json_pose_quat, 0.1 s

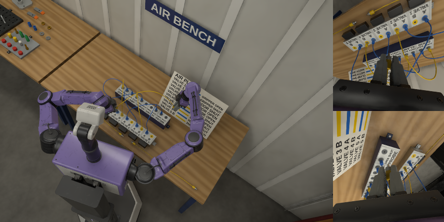R 577 -273 211, -21 32 -92, -96 -27 12, 13. L 404 61 268, 33 -23 -92, 78 61 13, 13. Base. Camera -265 -316 1657, 48 5 -87, 30 -95 11
{"right": {"position": [0.577, -0.273, 0.211], "rotation": [0.066, -0.775, 0.601, 0.184], "gripper": 0.013}, "left": {"position": [0.404, 0.061, 0.268], "rotation": [0.204, 0.439, 0.875, -0.028], "gripper": 0.013}, "base": [0.000, 0.000, 0.000]}

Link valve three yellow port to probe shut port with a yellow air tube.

{"right": {"position": [0.579, -0.276, 0.184], "rotation": [0.107, -0.782, 0.576, 0.210], "gripper": 0.000}, "left": {"position": [0.411, 0.038, 0.204], "rotation": [0.247, 0.381, 0.889, -0.059], "gripper": 0.000}}
